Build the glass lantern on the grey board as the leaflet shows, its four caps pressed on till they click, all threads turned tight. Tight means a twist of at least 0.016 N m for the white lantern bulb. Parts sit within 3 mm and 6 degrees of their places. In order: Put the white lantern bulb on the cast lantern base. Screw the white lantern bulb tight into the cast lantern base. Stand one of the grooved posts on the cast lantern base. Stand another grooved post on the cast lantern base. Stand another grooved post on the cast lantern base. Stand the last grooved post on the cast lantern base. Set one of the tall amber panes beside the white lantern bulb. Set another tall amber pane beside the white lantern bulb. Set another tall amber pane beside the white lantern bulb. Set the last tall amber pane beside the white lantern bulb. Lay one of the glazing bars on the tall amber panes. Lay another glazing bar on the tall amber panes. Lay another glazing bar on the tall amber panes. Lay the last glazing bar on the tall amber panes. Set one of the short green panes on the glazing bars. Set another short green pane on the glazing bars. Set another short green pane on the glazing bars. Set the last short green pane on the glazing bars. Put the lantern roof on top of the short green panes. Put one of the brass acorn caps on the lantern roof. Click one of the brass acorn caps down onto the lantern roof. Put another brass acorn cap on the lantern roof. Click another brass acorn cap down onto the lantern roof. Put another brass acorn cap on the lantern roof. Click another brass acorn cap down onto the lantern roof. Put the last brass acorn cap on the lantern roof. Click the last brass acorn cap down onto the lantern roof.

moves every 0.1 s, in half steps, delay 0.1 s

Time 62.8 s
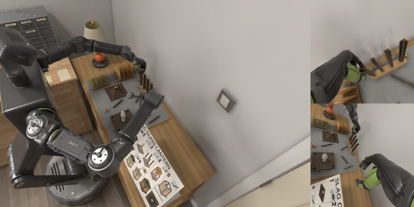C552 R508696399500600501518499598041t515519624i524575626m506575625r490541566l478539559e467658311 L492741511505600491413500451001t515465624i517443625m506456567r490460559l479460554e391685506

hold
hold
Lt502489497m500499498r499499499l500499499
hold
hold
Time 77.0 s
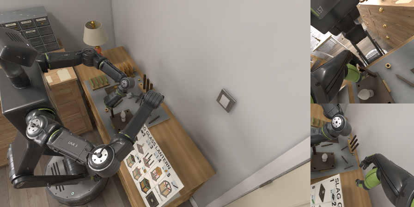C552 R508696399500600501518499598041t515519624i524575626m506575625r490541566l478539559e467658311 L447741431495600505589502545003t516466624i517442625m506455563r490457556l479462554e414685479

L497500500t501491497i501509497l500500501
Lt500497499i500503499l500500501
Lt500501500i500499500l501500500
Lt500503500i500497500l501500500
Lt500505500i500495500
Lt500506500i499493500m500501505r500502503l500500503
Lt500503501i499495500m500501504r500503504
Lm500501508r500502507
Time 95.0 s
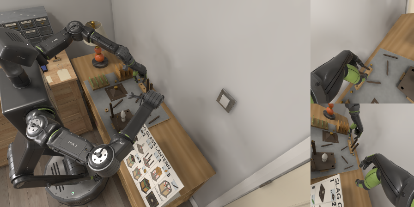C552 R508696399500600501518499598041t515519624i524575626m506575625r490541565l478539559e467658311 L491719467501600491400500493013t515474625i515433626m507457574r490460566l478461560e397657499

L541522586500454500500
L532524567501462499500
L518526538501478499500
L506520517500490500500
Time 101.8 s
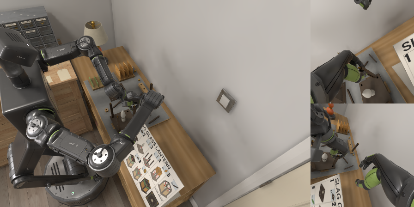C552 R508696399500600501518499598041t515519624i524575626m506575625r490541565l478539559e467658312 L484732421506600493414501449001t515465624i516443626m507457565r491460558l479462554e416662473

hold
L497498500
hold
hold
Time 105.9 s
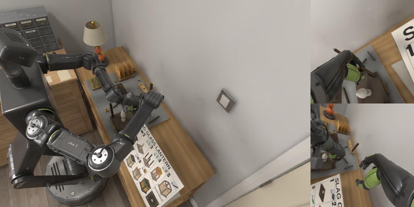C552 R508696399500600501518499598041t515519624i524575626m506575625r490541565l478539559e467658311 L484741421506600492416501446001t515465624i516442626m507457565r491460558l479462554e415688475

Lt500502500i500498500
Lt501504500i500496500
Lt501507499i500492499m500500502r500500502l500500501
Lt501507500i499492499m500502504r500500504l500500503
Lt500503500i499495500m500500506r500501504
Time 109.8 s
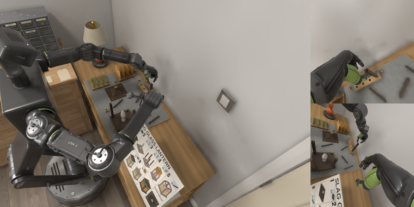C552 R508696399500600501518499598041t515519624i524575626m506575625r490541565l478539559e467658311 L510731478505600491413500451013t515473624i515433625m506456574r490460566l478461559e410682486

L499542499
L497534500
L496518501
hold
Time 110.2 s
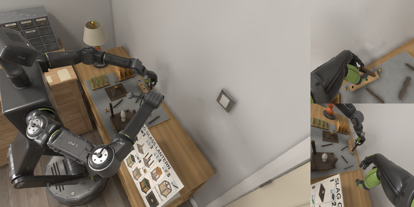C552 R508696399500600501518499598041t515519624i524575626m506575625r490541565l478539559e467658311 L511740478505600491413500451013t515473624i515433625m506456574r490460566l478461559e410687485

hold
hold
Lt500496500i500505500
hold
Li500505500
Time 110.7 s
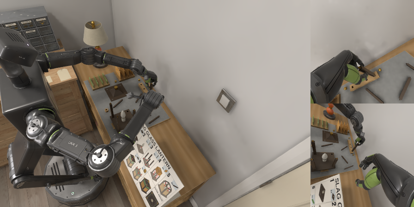C552 R508696399500600501518499598041t515519624i524575626m506575625r490541565l478539559e467658311 L510740478505600491413500451010t515471624i515435626m506456574r490460566l478461559e410688485

Lt500497500i501506500
Lt500497500
Lt500497500i501506500
Lt500501500i500502499
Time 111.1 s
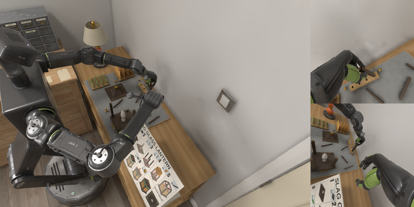C552 R508696399500600501518499598041t515519624i524575626m506575625r490541566l478539559e467658311 L510740478505600491413500451004t515468624i516441626m506456574r490460566l478461559e410687485

Lt500491497i501511496m500500499r500500499l500500499
Lt502480493i503519491m500500497r500500497l501500497
Lt503473489i505524488
Lm500500497r500500497
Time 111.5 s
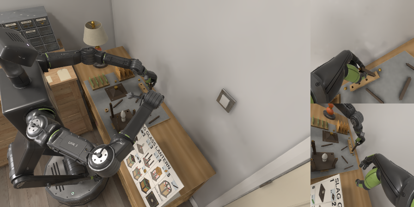C552 R508696399500600501518499598041t515519624i524575626m506575625r490541565l478539559e467658311 L511740478505600491413500451002t515467624i516444625m506456572r490460564l479461557e410688485

Li504523489m500500497r500500497l501499498
Lm500500497l501499498
Lm500500497r500500497l500500498
Lm500500497r500499497l500500498
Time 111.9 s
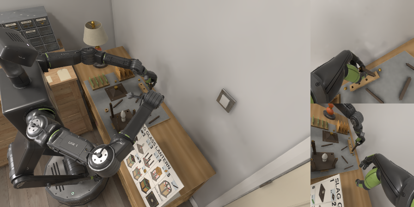C552 R508696399500600501518499598041t515519624i524575626m506575625r490541565l478539559e467658311 L511740478505600491413500451002t515466624i517444625m506456569r490460561l479460555e410688485

hold
Lm500500497r500499498l500499498
hold
Lm500500497r500499498l500499498
hold
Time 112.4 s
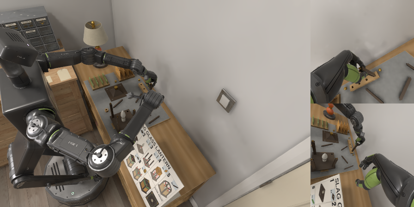C552 R508696399500600501518499598041t515519624i524575626m506575625r490541565l478539559e467658311 L511740478505600491413500451001t515466624i518444625m506456565r490459558l478459552e410688485

L494496500
Lt504475490m500499499r499499499l500499500
hold
hold
Lt504475490r500499500l501502502
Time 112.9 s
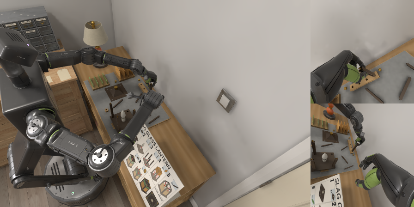C552 R508696399500600501518499598041t515519624i524575626m506575625r490541565l478539559e467658311 L510740478505600491413500451002t515466624i518444625m506455562r489458556l478458551e410688485

hold
hold
Ll502502502
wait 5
L497480500
L496462499500498500500
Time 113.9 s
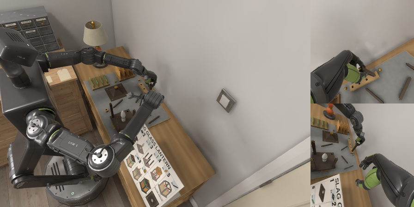C552 R508696399500600501518499598041t515519624i524575626m506575625r490541565l478539559e467658311 L510740478505600491413500451002t516466624i518444625m506455562r490457557l480462554e410688485

L490452496501492499500
L483454491501486501500
L473464481501472501500
L461474469501458501500
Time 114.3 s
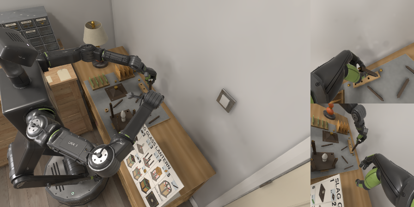C552 R508696399500600501518499598041t515519624i524575626m506575625r490541565l478539559e467658311 L508731476505600493417500444002t515466624i518444625m506455562r490457557l480462554e410684486

L446486457503442503500e511484483
L437490447503426503500e520486466
L427494440503416503500e527498451
L420498433501410501500e534496438
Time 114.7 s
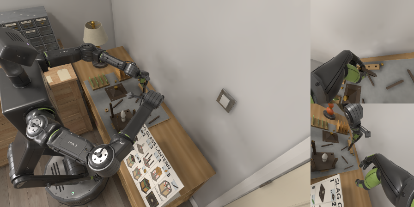C552 R508696399500600501518499598041t515519624i524575626m506575625r490541566l478539559e467658311 L498728468507600496446500416002t515466624i518444625m506455562r490457557l480462554e412680484

L418498432503408500500e534480432
L421496437503410500500e531474432
L430498446503420500500e523466441
Re500494500 L439498453501432499500e519454448
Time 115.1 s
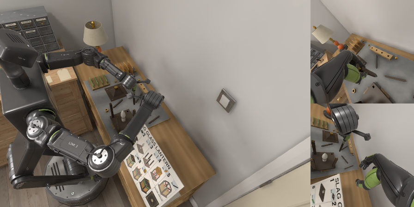C552 R508696399500600501518499598041t515519624i524575626m506575625r490541565l478539559e467659311 L480729453507600503519502402002t515466624i518444625m506455562r490457557l480462554e418677472

L452504466500446500500e513466459
L463512474500460500500e509486469
L477514483500476500500e504498479
L486518491499488501500
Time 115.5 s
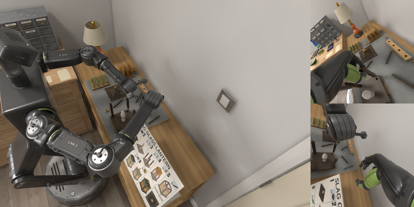C552 R508696399500600501518499598041t515519624i524575626m506575625r490541566l478539559e467657311 L471731446507600507553502415002t515466624i518444625m506455562r490457557l480462554e420670464

L493510499
hold
hold
hold
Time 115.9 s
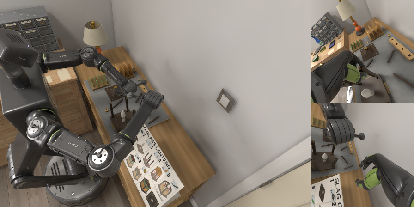C552 R508696399500600501518499598041t515519624i524575626m506575625r490541566l478539559e467658312 L470733445506600507555502417002t515466624i518444625m506455562r490457557l480462554e421672463

hold
hold
hold
hold
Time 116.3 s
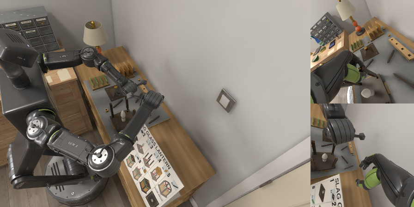C552 R508696399500600501518499598041t515519624i524575626m506575625r490541565l478539559e467658312 L470733445506600506555502417002t515466624i518444625m506455562r490457557l480462554e421672463

hold
L497498500
hold
hold
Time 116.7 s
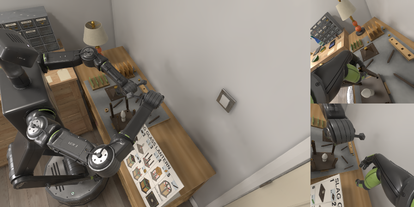C552 R508696399500600501518499598041t515519624i524575626m506575625r490541566l478539559e467658311 L470733445506600506555502417002t515466624i518444625m506455562r490457557l480462554e421672463

L497498503
hold
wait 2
L496498499499498499500
L497496497499496499500
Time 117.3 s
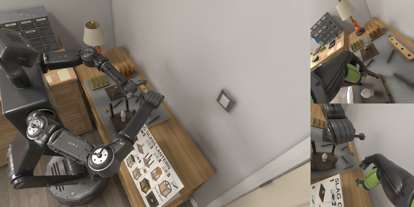C552 R508696399500600501518499598041t515519624i524575626m506575625r490541566l478539559e467658311 L470733445506600506555502417002t515466624i518444625m506455562r490457557l480462554e421672463

L497498497
L497500497499498501500
L496504499499498501500
hold
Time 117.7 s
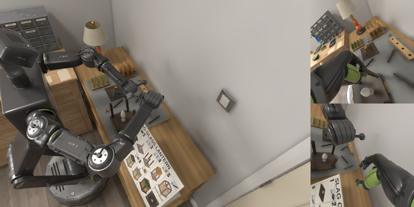C552 R508696399500600501518499598041t515519624i524575626m506575625r490541565l478539559e467658311 L470733444505600506557502418002t515466624i518444625m506455562r490457557l480462554e421672462

hold
hold
hold
hold
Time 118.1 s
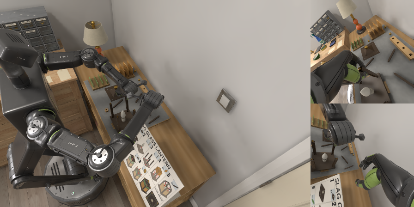C552 R508696399500600501518499598041t515519624i524575626m506575625r490541566l478539559e467658311 L470734444505600505558502418002t515466624i518444625m506455562r490457557l480462554e421673462

L497498500
L497502500
L497504500
L499504501
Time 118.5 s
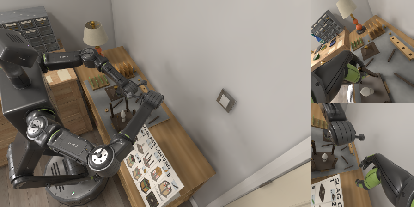C552 R508696399500600501518499598041t515519624i524575626m506575625r490541566l478539559e467658312 L470734444505600505558502418002t515466624i518444625m506455562r490457557l480462554e421673462

L497502500
L497502500
L497502500
L496502501
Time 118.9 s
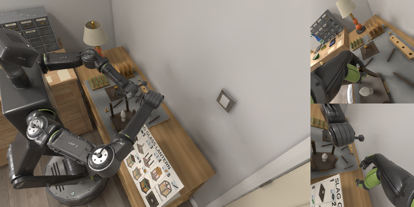C552 R508696399500600501518499598041t515519624i524575626m506575625r490541565l478539559e467658312 L470736444505600505558501418002t515466624i518444625m506455562r490457557l480462554e421674461

L496502501e501510499
Re501498501 Le500512497
L496502501
L496506501
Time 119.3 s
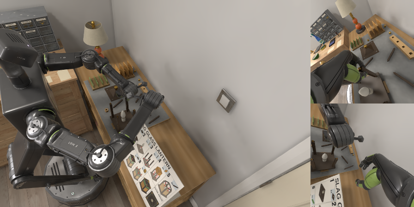C552 R508696399500600501518499598041t515519624i524575626m506575625r490541566l478539559e467658311 L470737444505600505558502418002t515466624i518444625m506455562r490457557l480462554e421675462

L497508500
L497506500
L497506500
L496506501
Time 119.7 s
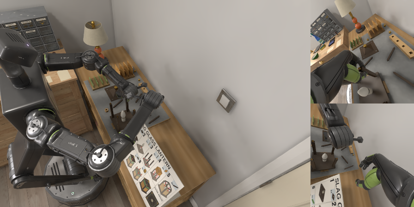C552 R508696399500600501518499598041t515519624i524575626m506575625r490541566l478539559e467658311 L470738444505600505558501418002t515466624i518444625m506455562r490457557l480462554e421677461

L496506501
L497506503
L497504500
hold
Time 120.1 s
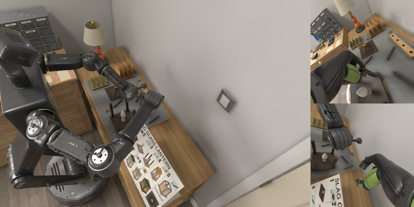C552 R508696399500600501518499598041t515519624i524575626m506575625r490541565l478539559e467658311 L470741444505600505558501418002t515466624i518444625m506455562r490457557l480462554e421678461

L496498501
hold
hold
L497500500t502487496i501512495l500501500
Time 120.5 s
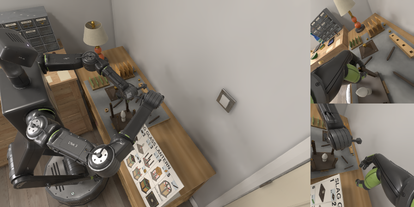C552 R508696399500600501518499598041t515519624i524575626m506575625r490541565l478539559e467658311 L470741444505600505558502418002t515466624i518444625m506455562r490457557l480462554e421678461

Lt501500500i500501500l500500501
Lt500502500i500498500l500499500
Lt500504500i500496500l500499500
Lt500505500i499493500m500501503r500501502l500500501
Lt500505500i498493500m500501506r500500504l500500503
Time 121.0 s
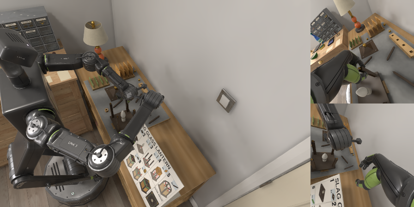C552 R508696399500600501518499598041t515519624i524575626m506575625r490541565l478539559e467658311 L470741444505600505558501418006t515469624i518441625m506455562r490457556l479461554e421678461

Lt500502500r500502506
Li498498500m500500506r500501503l500499503
Lm500500506r500500502l501499503
Lt500500501r500500502l501500502
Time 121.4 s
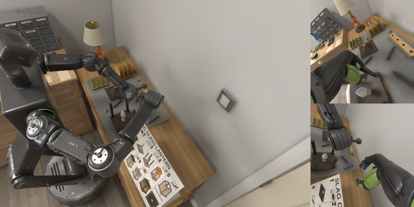C552 R508696399500600501518499598041t515519624i524575626m506575625r490541565l478539559e467658311 L470741444505600505558501418012t515472624i516434625m506456570r490459562l478461557e421678461

Lm500500503
Lr500500502l500500501
Lm500500501r500500502
L496488501
L496470501r500501501
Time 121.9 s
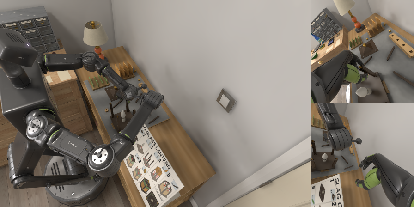C552 R508696399500600501518499598041t515519624i524575626m506575625r490541565l478539559e467658311 L470741444505600505558501418013t515473625i515434625m506456574r490458564l479461560e421678461

L497444500r500501501
L497418500
L497414500
L496434501
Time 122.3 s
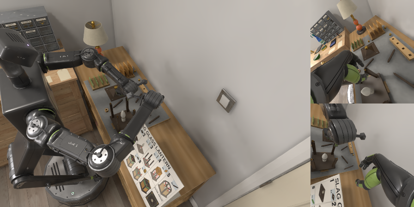C552 R508696399500600501518499598041t515519624i524575626m506575625r490541565l478539559e467658311 L470732444505600505558501418013t515473625i515434625m506456574r490459566l478461560e421670462

L496462501
L496486501499498501500
L497496500
hold
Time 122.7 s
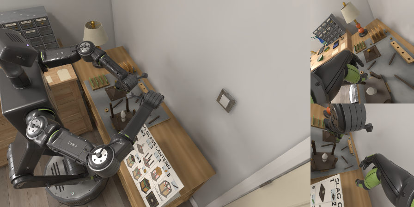C552 R508696399500600501518499598041t515519624i524575626m506575625r490541565l478539559e467658311 L470720444505600505558501419013t515473625i515434625m506456574r490460566l479461560e420662461

hold
Lt500501500i500498500m500500501
Lt500509501i500489502m499499510
Lt500523502i501478502m498491532
Lt500532500i505470500m498464547
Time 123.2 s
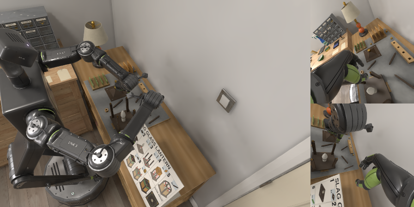C552 R508696399500600501518499598041t515519624i524575626m506575625r490541566l478539559e467658311 L470720444505600505558501419016t515475625i516430626m506456577r490460566l479461560e420662461

Lt500531497i507473497m498442539
Li506482497m502454519
Li504492498m502472502
Li502497499m502488499
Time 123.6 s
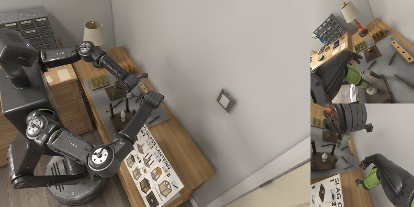C552 R508696399500600501518499598041t515519624i524575626m506575625r490541566l478539559e467658311 L470721444505600505558501419093t515509624i522397625m504406626r490460566l479461560e420662461

hold
hold
L493498516500508500500t500495501i500503501m500503500
L487496535500518500500t500484501i500516501m500512500
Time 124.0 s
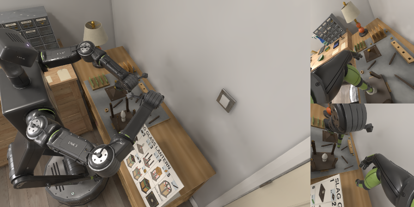C552 R508696399500600501518499598041t515519624i524575626m506575625r490541566l478539559e467658311 L470721444505600505558501419096t515512623i524394624m506394625r490460566l479461560e420662461

L478498564500532500500t500484501m500512500e477496573
L471500588501544501500t500487500i500512500m500512500e460482593
L468502602501550501500t500488500i500511500m500512500e447460592
L466504607503554503500t500486500i500512500m500512500e435462593
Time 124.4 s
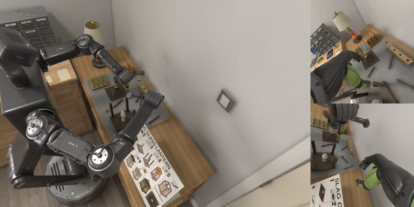C552 R508696399500600501518499598041t515519624i524575626m506575625r490541565l478539559e467657311 L467721457505600504538502407072t515496624i524410625m506407625r490460566l479461560e414659476

L464504606503556503500t500485500i500512500m500512500e425476594
L466508607503556503500t500489500i500512500m500512500e415486593
L466510607503556503500t500491500i500512500m500512500e405502591
L464514609503556503500t500491500i500512500m500512500
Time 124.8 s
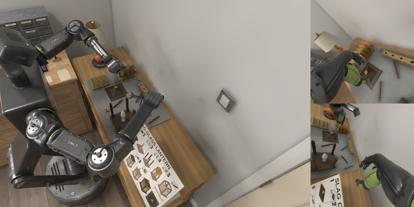C552 R508696399500600501518499598041t515519624i524575626m506575625r490541565l478539559e467658311 L460722481506600504496504400042t515480624i524425626m506422625r490460566l479461560e397652497

L464518606503554500500t500491500m500512500
L464520606503554500500t500492500i500506500m500505500
L466522604503554503500t500496500i500504500m500505500e391520549
L466528604503554503500t500501500i500501500m500501500e394524538
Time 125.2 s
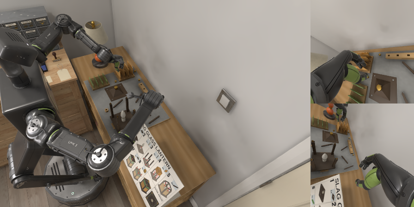C552 R508696399500600501518499598041t515519624i524575626m506575625r490541566l478539559e467658311 L453727504506600503455505411019t515470625i524437626m506436625r490460566l479461560e373656515

L467536603503554500500t501495498i499504499m500505499r500500499l500500499
L467546597503550500500t500499500i500501500m500501500r500500501l501500500e416546521
L473558586503544500500t500494499i500503499m500502499r500500499l500500499e445546512
L478564569503536500500t501491498i500504499m500503499r500500497l501500497e475532506
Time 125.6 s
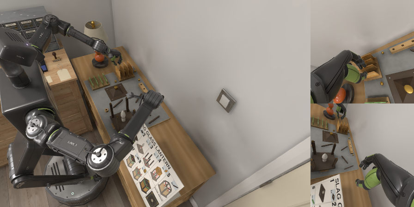C552 R508696399500600501518499598041t515519624i524575626m506575625r490541565l478539559e467658311 L446735526506600503423506436011t515466624i523440625m506439625r490460565l479461559e351663521

L487556541500520500500t500501500i500499500m500500501r500500501l500500501e494526503
L496538516500508500500m500499501r500500502l500500501e507520501
L497520503t499506502r500500502e508508500
hold
